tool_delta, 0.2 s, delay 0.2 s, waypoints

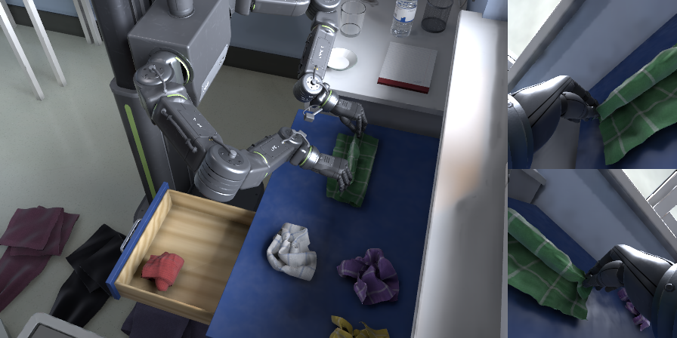R 211 1059 829, 40 91 -11, 87 -42 -25, 0, tips 12 33 106, 16 43 106, 5 42 107, -11 38 102, -23 40 91. L 272 1059 1011, 39 91 -14, -86 42 30, 0, tips 9 -36 105, 19 -40 105, 1 -42 106, -11 -38 103, -23 -40 92. Base. Camera 1217, -2 77 64, 100 3 0

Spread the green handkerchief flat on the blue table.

R500497501501500500500t503529488i501485494m499490494r500500500l501501501 L500502501500500500500t506474489i497513493m503509495r500500500l500500500 B500500500
